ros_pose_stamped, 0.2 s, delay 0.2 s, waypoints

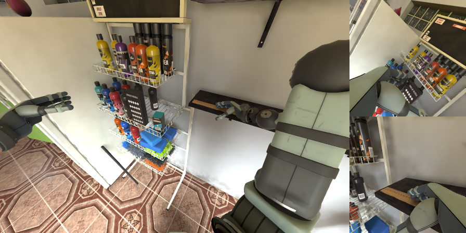R 421 -442 182, 63 54 -55, 71 -69 15, 81, tips 13 -10 103, 18 89 104, 3 90 105, -10 92 102. L 495 84 358, 24 -97 -6, -97 -24 8, 81, tips 13 10 103, 18 -89 104, 3 -89 105, -11 -90 102. Camera 127 -41 524, 67 -37 -64, -48 -88 0
right_pose: {position: {x: 0.4214, y: -0.4419, z: 0.1820}, orientation: {x: -0.797, y: -0.376, z: -0.456, w: 0.123}}
right_gripper: {position: 0.0806}
right_thumb: {thumb_x: 0.0126, thumb_y: -0.0105, thumb_z: 0.1032}
right_index: {index_x: 0.0178, index_y: 0.0890, index_z: 0.1043}
right_middle: {middle_x: 0.0034, middle_y: 0.0897, middle_z: 0.1053}
right_ring: {ring_x: -0.0096, ring_y: 0.0921, ring_z: 0.1018}
left_pose: {position: {x: 0.4949, y: 0.0839, z: 0.3581}, orientation: {x: 0.591, y: -0.424, z: 0.522, w: 0.445}}
left_gripper: {position: 0.0806}
left_thumb: {thumb_x: 0.0126, thumb_y: 0.0103, thumb_z: 0.1033}
left_index: {index_x: 0.0178, index_y: -0.0890, index_z: 0.1043}
left_middle: {middle_x: 0.0033, middle_y: -0.0895, middle_z: 0.1053}
left_ring: {ring_x: -0.0106, ring_y: -0.0901, ring_z: 0.1021}

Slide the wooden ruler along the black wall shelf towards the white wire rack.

right_pose: {position: {x: 0.4227, y: -0.4410, z: 0.1813}, orientation: {x: -0.798, y: -0.374, z: -0.453, w: 0.132}}
right_thumb: {thumb_x: 0.0125, thumb_y: -0.0103, thumb_z: 0.1033}
right_middle: {middle_x: 0.0033, middle_y: 0.0896, middle_z: 0.1053}
right_ring: {ring_x: -0.0145, ring_y: 0.0820, ring_z: 0.1036}
left_pose: {position: {x: 0.4955, y: 0.0826, z: 0.3580}, orientation: {x: 0.591, y: -0.424, z: 0.522, w: 0.445}}
